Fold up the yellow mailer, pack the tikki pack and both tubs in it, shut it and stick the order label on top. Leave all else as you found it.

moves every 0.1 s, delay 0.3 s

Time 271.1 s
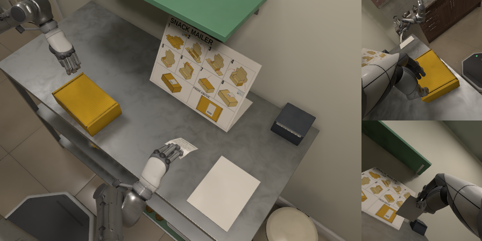C558 R493713358557543570527410534000t517543634i525555635m506557635r489553631e463651252 L392719449495600495428500569032t515474634i525425635m507425635r489425632e297691449

R444501535502501499500t496509497e494547530 L499499500
R446502537502501499500t496509497e490550534
R447502539502500498500t496509497e485550538
R447503539502500498500t496509497e481549541
R447503539502500499500t496509497e477547544
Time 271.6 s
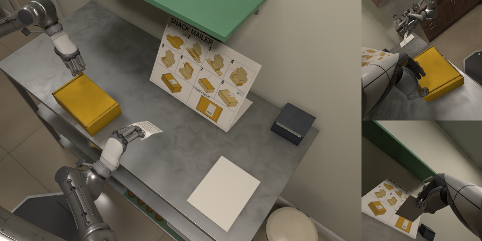C558 R461713375561539569526408530000t517544634i525555635m506557635r489553631e461673263 L394722450496600496428500569032t515474634i525425635m507425635r489425632e299691448

R448502540502501499500t496509497e473544546
R448502540502501499500t496509497e469540548
R447503540502500499500t496509496e466535549
R448503540501500498500t496509496e463530548
R450503539501501498500t496509497e461525548
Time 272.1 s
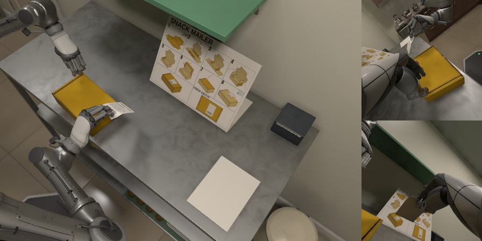C558 R434715397563535569524406526000t517544634i525555635m506557635r489553631e449700286 L394722450496600497428500569032t515474634i525425635m507425635r489425632e299691448

R455503534502500499500t496509497e464519542
R463501527t496509497e471512533
R479500515501500500500t496509497
R493500503500500500500t496509497
R500500498t496509497
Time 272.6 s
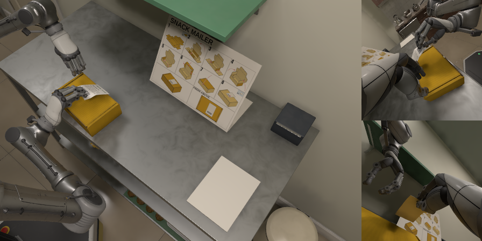C558 R409716417566532568521405523000t517543634i525555635m506557635r489553631e429716311 L394722450496600496428500569032t515474634i525425635m507425635r489425632e299691448

Rt496509497
Rt496509497
Rt496509497
R501500499t496509497 L500499499
R502501498t496509497 L501499499
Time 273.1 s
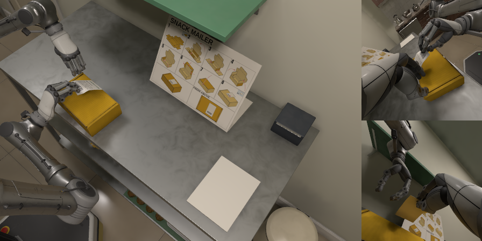C558 R402717423566531569521405522000t517543634i525555635m506557635r489553631e424718316 L394722450496600496428500569032t515474634i525425635m507425635r489425632e299691448

Rt496509497
Rt496509497
Rt496509497
Rt496509497
R502502497t496515494i498492497m500495497r500499500
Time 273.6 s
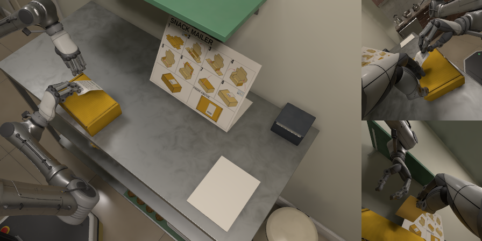C558 R402717422566531569521405522000t517543634i525555635m506557635r489553631e424718316 L394722450496600496428500569032t515474634i525425635m507425635r489425632e299691448

R506510493t498525489i497486494m500492496r500498499
R507517490t498527487i496485493m500491495r500497499 L506500492
R501520490t498527487 L519504478
R496521491t498526487i496485493e495504496 L529507468
R493520490t498525488i499482492e493504497 L532508465
R492516491t497525488i500480491r500499500 L531510466
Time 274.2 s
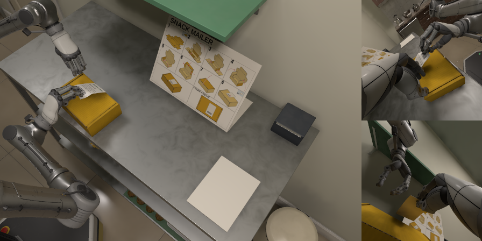C558 R404720421566531569521405522000t518544634i526555635m507557635r489551630e425718313 L394722450496600496428500569032t515474634i525425635m507425635r489425632e300692448

Rt497525489 L527515468
Rt497525489 L521520474
Rt497525488i499481491r500499500 L511524485
Rt498514494i500489495m499496498 L503522494
Rt500501500i500499500m500499500r500501500 L499511499
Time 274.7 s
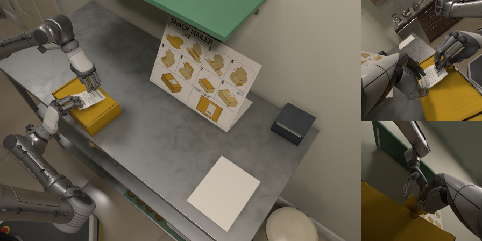C558 R402730416566531569521405522000t518545633i521556636m507556634r489549630e421720310 L410727434496600496428500569032t515474634i525425635m507425635r489425632e313696441

Rt500500499i499501500m500501500 L498504499
Rt500499500i499501500r500502500
Rm500501499r500502500 Lt500498500i500499500
Ri499502500m500502500r500502500 Lt500494499i500502500m500501500
R499500499t500497499i499504500m500504500r500505500 Lt500493499
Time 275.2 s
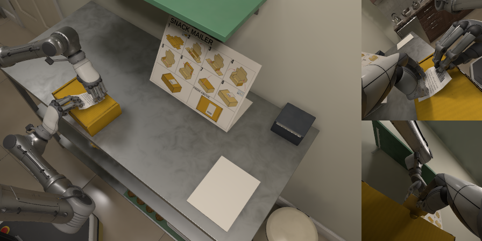C558 R402730416566531569521405522000t517543634i523557636m507557634r489549630e421720310 L415735428497600496428500569031t515474634i525427635m507426635r489425632e315698437

Rt499492500i500509500m500507501r500508500 Lt500495499
Rt499491500i501509500m500507501r500514501 Lt499504501i500498501m500498501
Rt499493501i502505500r500510502 Lt499506501i500497500
Rt499495501r500507501 Lt499507502i500496501
Ri502499500r500503501 Lt499506501m499498502
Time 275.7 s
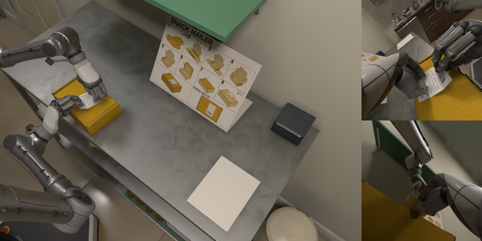C558 R402730416566531569521405522007t517538633i522562636m507562634r489555629e421720310 L415735428497600496428500569024t516468633i525428635m507427634r489425632e315699437

R495499493m499500500 Li501500500m499497502
R483499481t500500499 Li500501500
R475496469t501504499e492506483
R475494463t501506499e494505479
R487491462t502509499e502501475 L498499500m500497502
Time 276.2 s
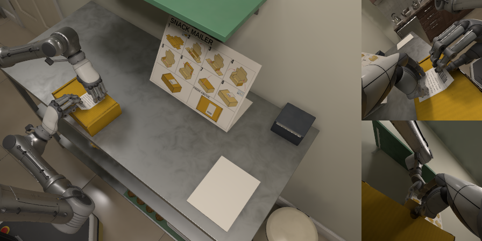C558 R401731416566531569521405522022t515528635i524566636m507566635r489567631e421720310 L415735428497600496428500569032t515474634i525424636m506426635r489425632e315699437

R507489465e514495472 L498490501t500499500
R523488468e525488471 L493485495
R529487469e528484471 L483489482t500498500m501501499
R529487469e527482471 L479498478m501502499
R528487469e527480471 L486507486t500499500m500502499
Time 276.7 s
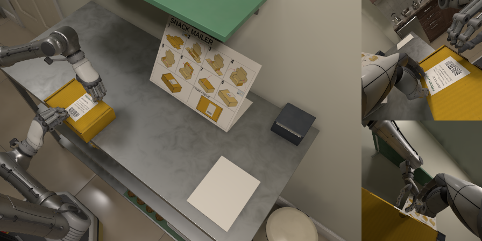C558 R394727398566531569521405523016t516534634i525566636m506566635r489567632e421721297 L414734428496600496428500569036t514476634i525425636m506423637r489425632e315698438

R522490475t499496500i500504500m500504500r500504500 L495511496
R512495488t499493500i500508500m500507500r500507500 L500512500
Rt498490500i500510500m500510500r500510500 L500509500
Rt498490500i500511500m500511500r500510500
R498499500i500507500 L498499501
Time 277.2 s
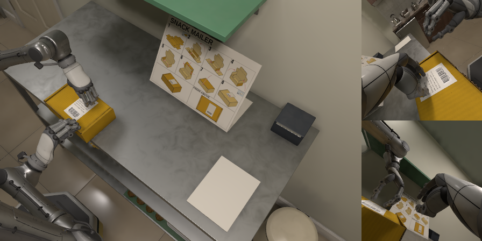C558 R409721382565531569522405523016t516534634i525567636m506567635r489568632e435712281 L408734421497600497428500569033t514474634i525425636m506425636r489425632e309702437

L498490501m500499501e503499500
L493485495
L482488481
L479498478
L487506487
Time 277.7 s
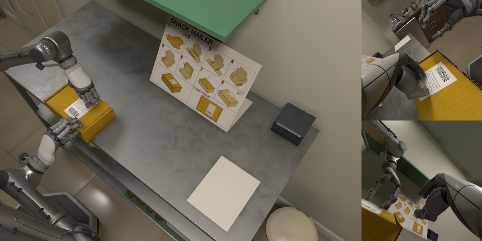C558 R410721382566531569521405522042t514522634i525580636m506580635r489580632e435711281 L408735421496600496428500569032t515474634i525425636m506425635r489425632e309702436

L496511496
L500512500
L500509500
hold
L497493502
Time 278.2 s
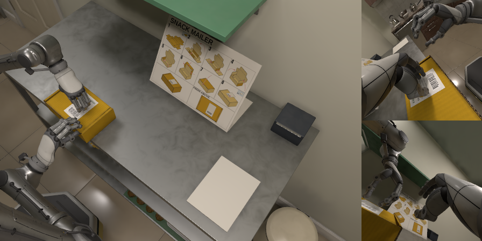C558 R410720381566531569521405522043t514522634i525580636m506581635r489581632e435711281 L402734415496600497428500569033t515474634i525425636m506425636r489425632e304706434

L495473506
L490462514
L481469527
L475479538
L472484543e478486516
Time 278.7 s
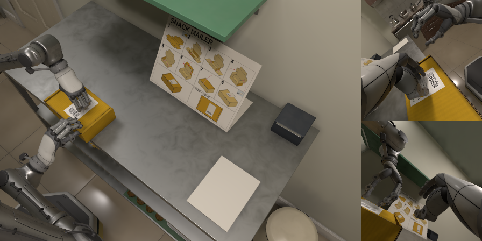C558 R410721382566531569521405522043t514522634i525580636m506581635r489581632e435711281 L401731416497600496428500569033t515474634i525425636m506425636r489425632e304704435

L472486543e479487514
L472488542
L472487542
L472487542
L478490534
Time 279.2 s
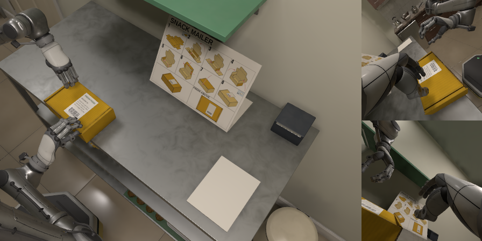C558 R410721382566531569521405522043t514522634i525580636m506581635r489581632e435711281 L389719436497600496428500569033t515474634i525425636m506425636r489425632e294697445

L489494516
L497497503
hold
hold
L497505475500499500500
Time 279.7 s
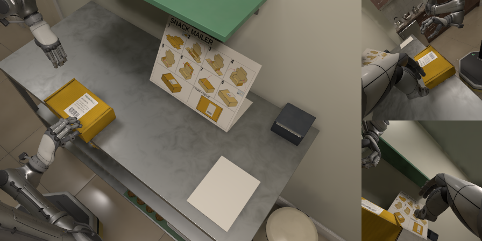C558 R410720382566531569521405522043t514522634i525580636m506581635r489581632e435711281 L377714454497600496428501569033t515474634i525425636m506425636r489425632e285689451

L495511451
L493513440500499500500e490526479
L494512441500498500500
L495513442
L495513442499499500500
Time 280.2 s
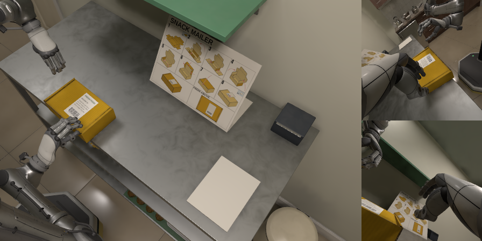C558 R410721382566531569521405522043t514522634i525580636m506581635r489581632e435711281 L376716444496600496427500568033t515474634i525425636m506425636r489425632e282693448

L494513442499499500500e497524474
L494515444500499500500e498525471
L499526454500499500500
L505538468
L510541487
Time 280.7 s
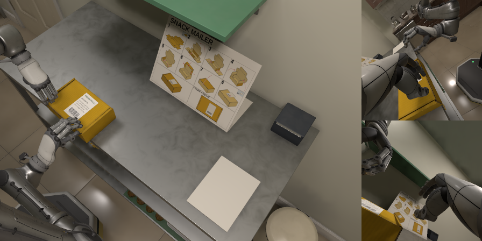C558 R410721382566531569521405522043t514522634i525580636m506581635r489581632e435711281 L373723413496600496425500566033t515474634i525425636m506425636r489425632e278706435

L513537501
L513522508
L510507511500499499500
L509499511
L508499511e509498503
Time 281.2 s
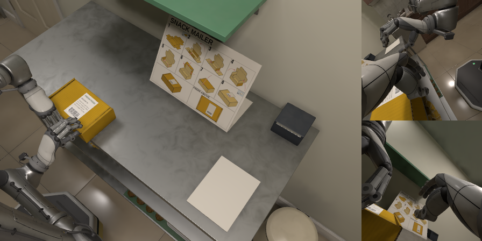C558 R410721382566531569521405522043t514522634i525580636m506581635r489581632e435711281 L376740399496600496425499566033t515474634i525425636m506425636r489425632e279715423

L508500511e509498503
L508500510e509497504
L505499506
L501497501
L497484495
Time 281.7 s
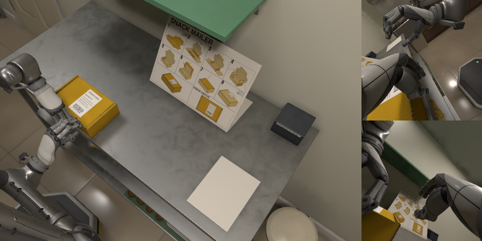C558 R410721382566531569521405522043t514522634i525580636m506581635r489581632e435711281 L382744405496600496424500565033t515474634i525425636m506425636r489425632e283714425

L496471492r500499499
L504468495
L515472502
L525483510r500500501
L531494516
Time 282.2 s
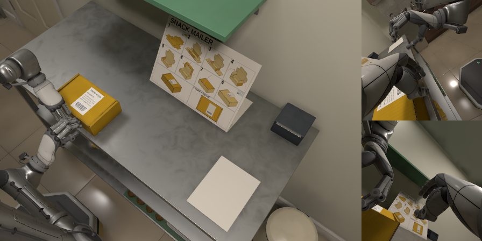C558 R410721382566531569521405522043t514522634i525580636m506581635r489581632e435711281 L383738405497600496424500565033t515474634i525425636m506425636r489425631e284713427

L533500518e532492506
L531501517e529493504
L519506510e517497500
L506512504
L498513500
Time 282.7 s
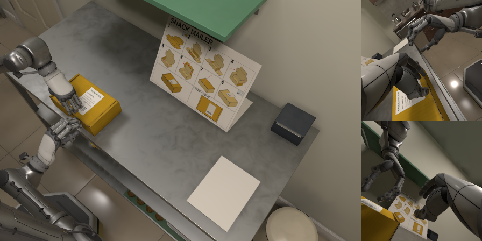C558 R410721382566531569521405522043t514522634i525580636m506581635r489581632e435711281 L397730411496600496424500565033t515474634i525425636m506425636r489424632e299708432

L497511499
hold
L499500500
L499491500
L498480502
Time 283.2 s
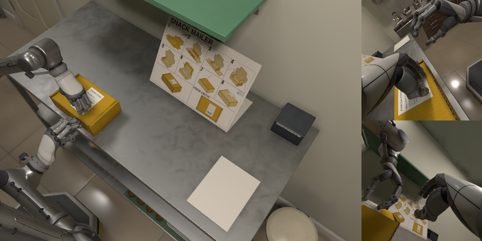C558 R410721382566531569521405522043t514522634i525580636m506581635r489581632e435711281 L402736414496600496424500565032t515474634i525425636m506425635r489424632e303708431

L491468511
L482463522
L473470535
L467481544e474485519
L465486549e472485517
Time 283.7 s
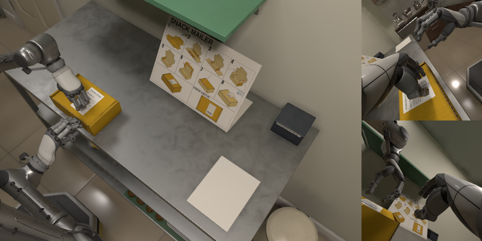C558 R410721382566531569521405522043t514522634i525580636m506581635r489581632e435711281 L401730414497600496424500565033t515474634i525425636m506425636r489424632e303705435

L464487549e472483517
L464487548e473482516
L467488545
L479492528
L492497510
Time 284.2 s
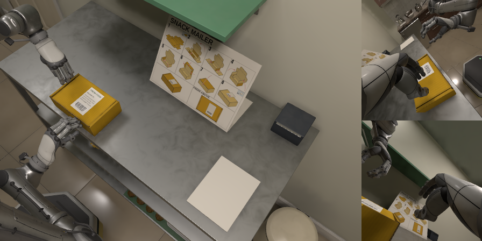C558 R410721382566531569521405522043t514522634i525580636m506581635r489581632e435711281 L384717439497600496424500565033t515474634i525425636m506425636r489424632e289697445

L499499500
hold
hold
hold
hold
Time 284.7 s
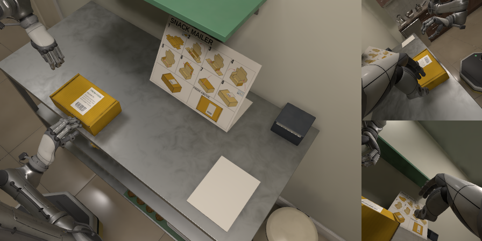C558 R410721382566531569521405522043t514522634i525580636m506581635r489581632e435711281 L375714452497600496424500565032t515474634i525425636m506425636r489424632e282692449

hold
hold
hold
hold
hold
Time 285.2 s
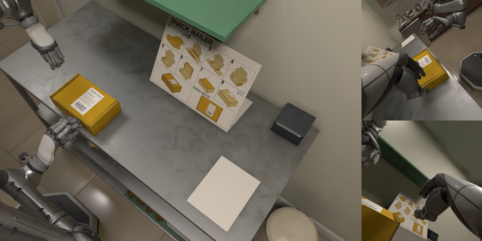C558 R410721382566531569521405522043t514522634i525580636m506581635r489581632e435711281 L375714451497600496424500565032t515474634i525425636m506425636r489424632e282692449

hold
hold
hold
hold
hold
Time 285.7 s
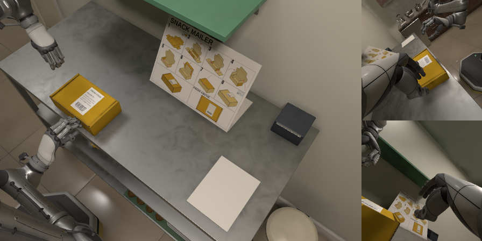C558 R410721382566531569521405522043t514522634i525580636m506581635r489581632e435711281 L375714451497600496424500565032t515474634i525425636m506425636r489424632e282692449

done
